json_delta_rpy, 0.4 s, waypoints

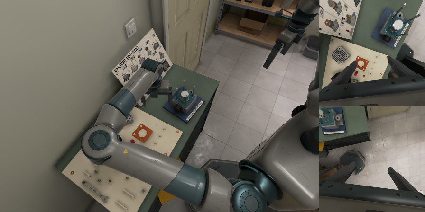R 354 -400 328, 0 0 -100, 0 -100 0, 128. L 583 164 214, 0 -1 -100, -67 -74 0, 118. Base. Camera 168 412 988, 44 -27 -86, -62 -78 -6

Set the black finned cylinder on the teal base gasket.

{"right": {"position": {"x": 0.0, "y": 0.0, "z": -0.2}, "rotation": {"roll": 0.0, "pitch": 0.1, "yaw": 0.0}}, "left": {"position": {"x": 13.2, "y": 106.4, "z": -27.4}, "rotation": {"roll": 0.0, "pitch": 0.0, "yaw": -28.8}}, "base": {"forward": 0.1, "left": 0.2, "turn_left": 0.0}}
